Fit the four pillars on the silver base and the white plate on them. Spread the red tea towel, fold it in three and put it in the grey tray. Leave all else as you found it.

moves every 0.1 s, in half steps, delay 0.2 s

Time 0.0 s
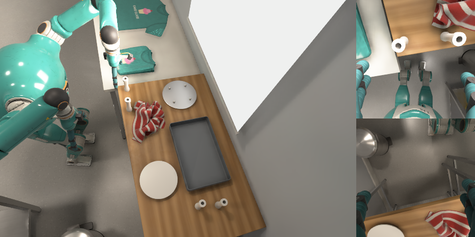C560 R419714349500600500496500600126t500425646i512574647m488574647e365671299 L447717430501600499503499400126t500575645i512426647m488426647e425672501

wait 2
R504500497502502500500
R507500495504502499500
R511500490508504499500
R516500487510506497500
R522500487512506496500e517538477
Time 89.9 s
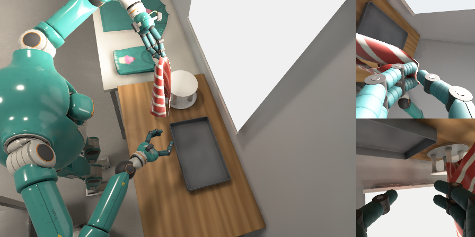C560 R507722347560538570424500565052t500465645i512534647m488533646e444686238 L498647399555557440538418457000t500510646i512493648m488496646e425654483

hold
hold
hold
hold
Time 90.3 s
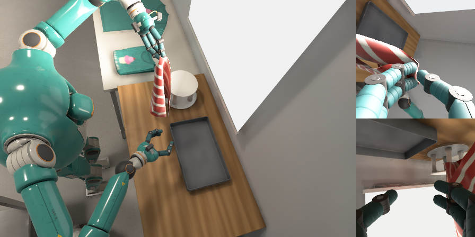C560 R507722347560538570424500565052t500465645i512534647m488533646e444686238 L498647399555557440538418457000t500510646i512493648m488496646e425654483

hold
hold
hold
hold
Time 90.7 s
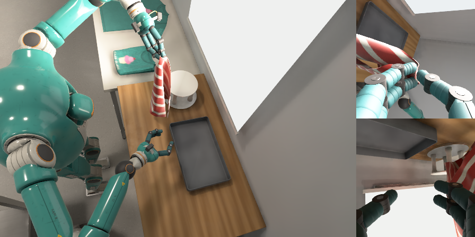C560 R507722347560538570424500565052t500465645i512534647m488533646e444686238 L498647399555557440538418457000t500510646i512493648m488496646e425654483

hold
hold
hold
hold
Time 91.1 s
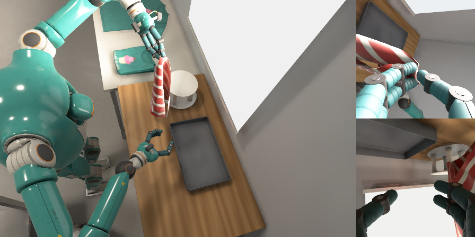C560 R507722347560538570424500565052t500465645i512534647m488533646e444686238 L498647399555557440538418457000t500510646i512493648m488496646e425654483

R502504511500492500500t500503500i500496500m500497500
R505508524498484502500t500510500i500490500m500495500
R507514538498474502500i500495500
R506516548498468502500t500504500i500495500m500495500
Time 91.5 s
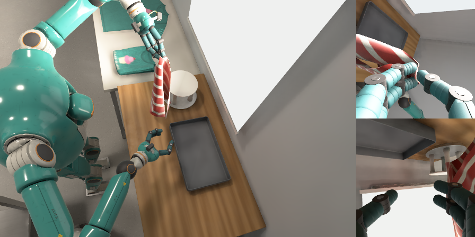C560 R508723350556538574420500560046t500468645i512531647m488532646e446685240 L498647399556557440538418457000t500510646i512493648m488496646e425654483

R505514546498468502500t500503500i500496500m500495500
R504512540496472501500m500495500
R505512538498474502500t500503500m500499500
R506514540498474500500t500509498i500494498m500495499
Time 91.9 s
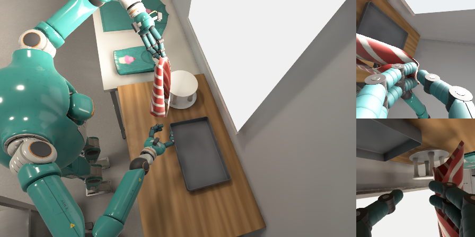C560 R509726360537540584409501541034t500474645i512525647m488526646e457677247 L498647399556557440538418457000t500510646i512493648m488496646e425654483

R508514542498472500500t500500501i500499500m500499500
R507516544500470500500e551456570
R507518546500468500500t500496501i500502501e549474571
R504518540498470502500t500498500e542484566
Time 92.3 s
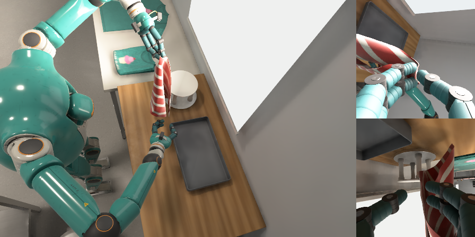C560 R510728367522540589403501523027t500478645i512522646m488523646e466668257 L498647399555557440538418457000t500510646i512493648m488496646e425654483

R504512529498478502500e528490551
R502504519500488500500e514494529
hold
L500502500500500502500
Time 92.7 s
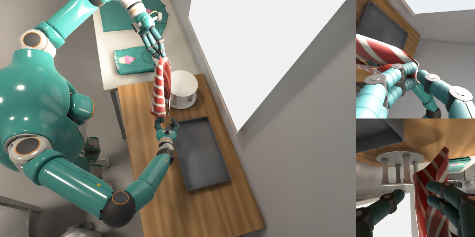C560 R510732375504541591400500504031t500475646i512523647m488524646e474664270 L498647399556557440538418457000t500510646i512493648m488496646e425654483

R500498500500500500500
hold
R500500500
hold
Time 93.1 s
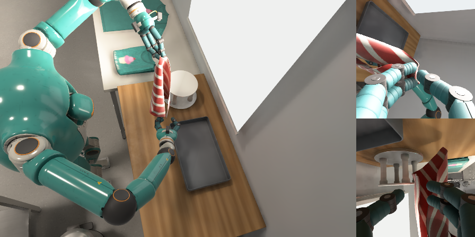C560 R510732376503540591400500503031t500475646i512523647m488524646e475664272 L498647399555558440539418457000t500510646i512493648m488496646e425654483

hold
hold
hold
hold
hold
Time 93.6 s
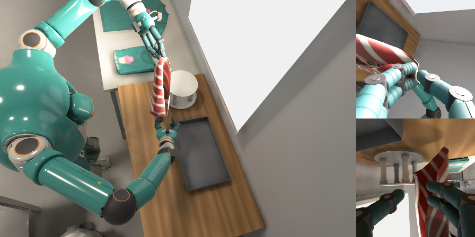C560 R510732376503541591400500503031t500475646i512523647m488524646e475664272 L498647399555558440539418457000t500510646i512493648m488496646e425654483

hold
hold
hold
hold
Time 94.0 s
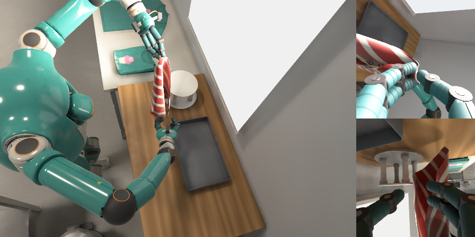C560 R510732376503541591400500503031t500475646i512523647m488524646e475664272 L498647399555558440539418457000t500510646i512493648m488496646e425654483

hold
R509506508t500502500i500498500m500499500
R515514517t500506499i500496499m500497500
R510516529t500502500i500498500m500499500
R503512535t500499500i500501500
R499510536
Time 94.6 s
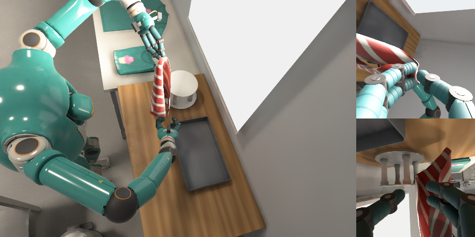C560 R512733377503541591400500503028t500477645i512522647m488523646e476665274 L498647399555558440539418457000t500510646i512493648m488496646e425654483

R497508534i500501500
R498504520
hold
hold
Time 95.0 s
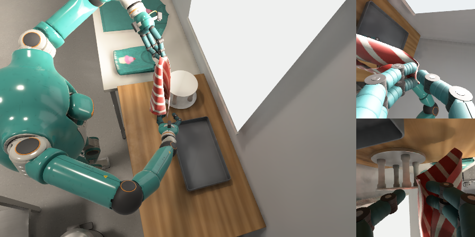C560 R512736386503541591400500503029t500476645i512522647m488523646e479669280 L498647399555558440539418457000t500510646i512493648m488496646e425654483

Rt500504500i500496500m500496500
Rt500505500i500495500
Ri500495500m500496500
Rt500505500i500495500m500496500
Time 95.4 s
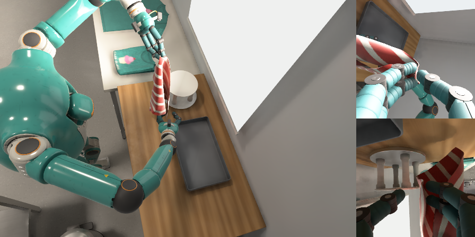C560 R512736386503541591400500503026t500478645i512521647m488521646e479669280 L498647399555558440539418457000t500510646i512493648m488496646e425654483

Rt500505500i500495500m500496500
Rt500505500i500495500m500496500
Rt500505500i500495500m500496500
Rt500505500i500495500m500496500
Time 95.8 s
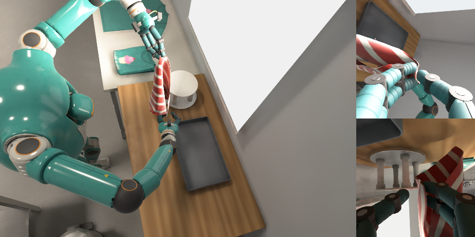C560 R512736386503541591400500503015t500484645i512515647m488516646e479669280 L498647399555558440539418457000t500510646i512493648m488496646e425654483

Rt500505500i500495500m500496500
Rt500505500i500495500m500496500
Rt500505500i500495500m500496500
Rt500505500i500495500m500496500
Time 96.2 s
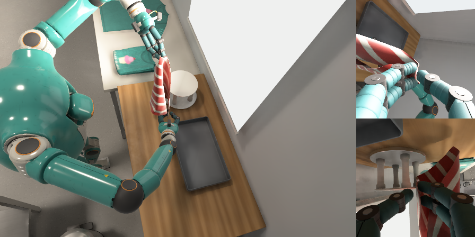C560 R512736386503541591400500503004t500490645i512510647m488512646e479669280 L498647399555558440539418457000t500510646i512493648m488496646e425654483

Rt500505500i500495500m500495500
Rt500505500i500494500m500495500
Rt500506499m500495500
Rt500502499m500494500
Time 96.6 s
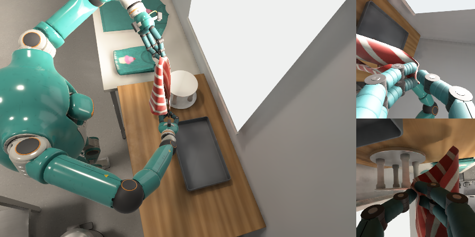C560 R512736386503541591400500503000t500493646i512506648m488509647e479669280 L498647399555558440539418457000t500510646i512493648m488496646e425654483

Ri500495498m500493499
Rt500509496i500491496m500494497
Rt500521490i500483492m500487493
Rt500530482i500476487m500480488
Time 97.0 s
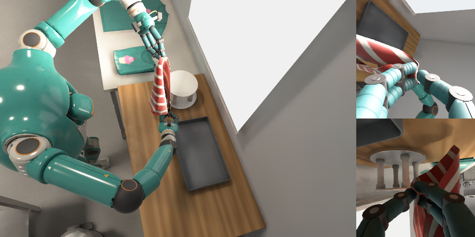C560 R512736386503541591400500503000t500492647i512505649m488506648e479669280 L498647399555558440539418457000t500510646i512493648m488496646e425654483

R500500498t500532479i500474484m500477486
R503494486i500475485
R504486470
R504480458
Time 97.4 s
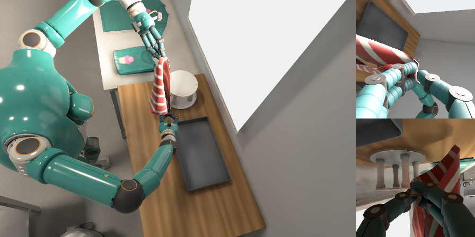C560 R512736386503541591400500503000t500495646i512502647m488506647e479669279 L498647399555558440539418457000t500510646i512493648m488496646e425654483

R503478454
R504480460
R504484470
R503494484
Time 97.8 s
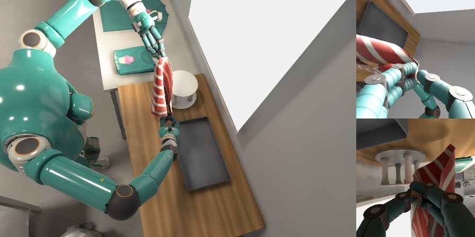C560 R513732377503541591400500504000t500495646i512502647m488506647e476665274 L498647399555558440539418457000t500510646i512493648m488496646e425654483

hold
hold
hold
hold
